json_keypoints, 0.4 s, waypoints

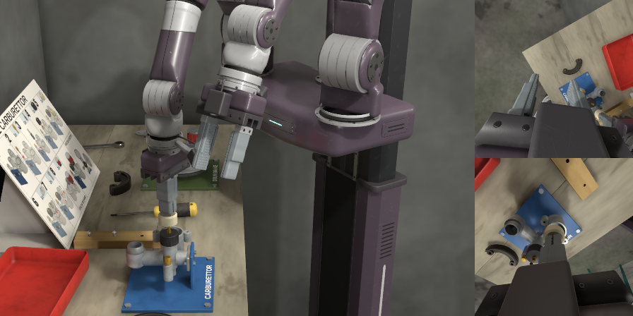R 406 70 966, 0 0 -100, -90 -44 1, 1. L 442 325 1153, 39 14 -91, 33 -94 0, 49. Base. Camera 935 1192 1583, -48 -79 -39, -85 52 0
{"right": {"points": [407.0, 70.5, 1085.6, 416.1, 74.8, 965.5, 396.9, 65.3, 965.6]}, "left": {"points": [395.1, 308.3, 1261.9, 453.9, 292.0, 1152.9, 430.7, 357.1, 1152.6]}, "base": [0.0, 0.0, 0.000]}

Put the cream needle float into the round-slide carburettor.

{"right": {"points": [403.9, 73.3, 1081.1, 412.3, 77.4, 961.1, 394.4, 68.5, 961.2]}, "left": {"points": [395.3, 307.7, 1262.1, 453.7, 291.5, 1153.0, 430.7, 356.7, 1152.9]}, "base": [0.2, 0.0, 0.001]}
